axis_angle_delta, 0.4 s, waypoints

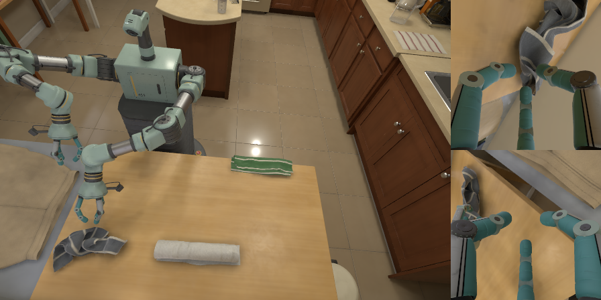R 516 -232 1003, 59 0 -81, -81 0 -59, 43, tips 0 -29 147, 26 15 146, -26 15 147. L 714 -77 926, 71 0 -70, 40 82 41, 31, tips 0 24 146, 20 -12 146, -20 -12 146. Base. Camera 993 378 1848, -58 2 -82, -7 99 7

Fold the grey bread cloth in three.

right position: 0.0 0.0 0.0; gripper: 4.4; thumb: 0.0 0.0 0.0; index: 0.0 0.0 0.0; middle: 0.0 0.0 0.0
left position: 3.5 -0.2 -3.5; rotation: 0.62 0.15 -0.77 0.1; gripper: 3.1; thumb: 0.0 0.1 0.0; index: 0.0 0.0 0.0; middle: 0.0 0.0 0.0
base: 0.0 0.0 0.0
